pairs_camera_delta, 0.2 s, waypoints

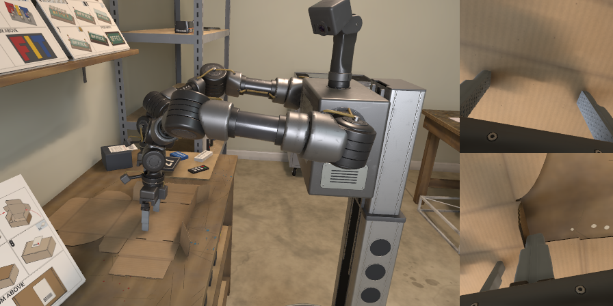R -298 106 1290, -13 96 24, 8 -23 97, 0. L -253 206 1162, -12 93 35, 9 -34 94, 110. Base. Camera 1437, 3 -94 -35

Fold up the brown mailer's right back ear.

R: position x=-4 y=+11 z=-26 rotation rx=-7.8 ry=-0.9 rz=+0.5 | L: position x=+1 y=+15 z=+5 rotation rx=-0.2 ry=+0.2 rz=-0.4 grip=+1
